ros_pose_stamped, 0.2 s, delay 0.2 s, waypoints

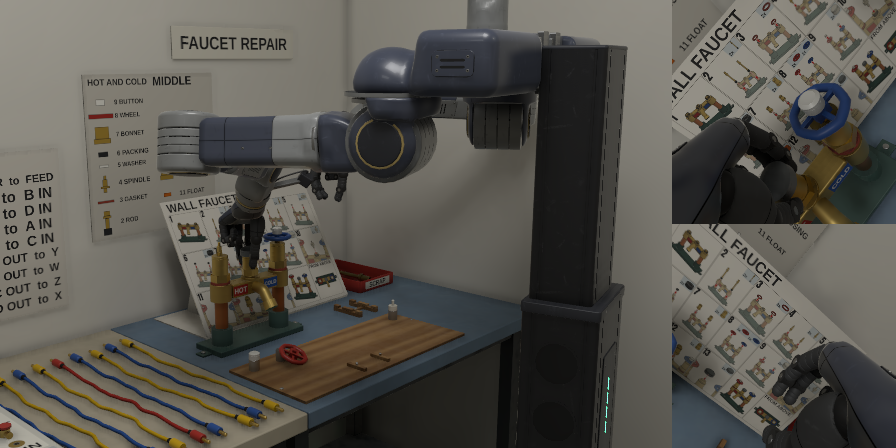R 490 -304 1092, 0 0 -100, 99 -13 0, 28, tips 15 25 124, 23 68 125, 6 68 125, -10 40 66, -21 39 59. L 541 -80 987, 0 0 -100, -84 55 0, 21, tips 15 -29 124, 24 -66 125, 7 -66 125, -10 -40 60, -21 -39 55. Base. Camera -394 1158 1380, 50 -84 -20, -86 -51 0
right_pose: {position: {x: 0.4902, y: -0.3042, z: 1.0916}, orientation: {x: -0.753, y: -0.658, z: -0.001, w: 0.001}}
right_gripper: {position: 0.0281}
right_thumb: {thumb_x: 0.0150, thumb_y: 0.0250, thumb_z: 0.1243}
right_index: {index_x: 0.0234, index_y: 0.0681, index_z: 0.1250}
right_middle: {middle_x: 0.0059, middle_y: 0.0681, middle_z: 0.1254}
right_ring: {ring_x: -0.0101, ring_y: 0.0404, ring_z: 0.0661}
right_little: {little_x: -0.0212, little_y: 0.0395, little_z: 0.0591}
left_pose: {position: {x: 0.5413, y: -0.0797, z: 0.9874}, orientation: {x: 0.477, y: -0.879, z: -0.002, w: 0.001}}
left_gripper: {position: 0.0214}
left_thumb: {thumb_x: 0.0146, thumb_y: -0.0293, thumb_z: 0.1241}
left_index: {index_x: 0.0240, index_y: -0.0656, index_z: 0.1254}
left_middle: {middle_x: 0.0067, middle_y: -0.0659, middle_z: 0.1250}
left_ring: {ring_x: -0.0096, ring_y: -0.0400, ring_z: 0.0605}
left_little: {little_x: -0.0205, little_y: -0.0393, little_z: 0.0546}
base: {forward: 0.0000, left: 0.0000, turn_left: 0.000}

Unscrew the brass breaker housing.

right_pose: {position: {x: 0.4902, y: -0.3041, z: 1.0920}, orientation: {x: -0.753, y: -0.658, z: -0.001, w: -0.002}}
right_gripper: {position: 0.0273}
right_thumb: {thumb_x: 0.0152, thumb_y: 0.0251, thumb_z: 0.1243}
right_index: {index_x: 0.0234, index_y: 0.0682, index_z: 0.1250}
right_ring: {ring_x: -0.0101, ring_y: 0.0404, ring_z: 0.0655}
right_little: {little_x: -0.0217, little_y: 0.0395, little_z: 0.0584}
left_pose: {position: {x: 0.5427, y: -0.0803, z: 0.9878}, orientation: {x: 0.787, y: -0.617, z: -0.002, w: 0.002}}
left_gripper: {position: 0.0069}
left_thumb: {thumb_x: 0.0173, thumb_y: -0.0504, thumb_z: 0.1169}
left_index: {index_x: 0.0220, index_y: -0.0542, index_z: 0.1221}
left_middle: {middle_x: 0.0060, middle_y: -0.0555, middle_z: 0.1212}
left_ring: {ring_x: -0.0096, ring_y: -0.0405, ring_z: 0.0578}
left_little: {little_x: -0.0203, little_y: -0.0392, little_z: 0.0540}
base: {forward: 0.0001, left: 0.0000, turn_left: 0.000}
